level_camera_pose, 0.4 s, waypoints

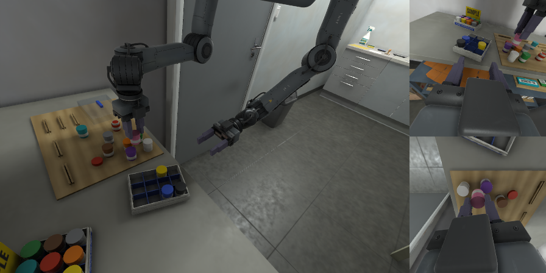R -176 417 494, 0 100 0, -62 0 -78, 32. L 70 448 497, -74 21 -64, -66 0 75, 60. Base. Camera 527, 9 63 77, 99 -14 0
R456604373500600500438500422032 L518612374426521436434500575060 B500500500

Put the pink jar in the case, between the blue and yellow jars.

R482605344500600500410500457022
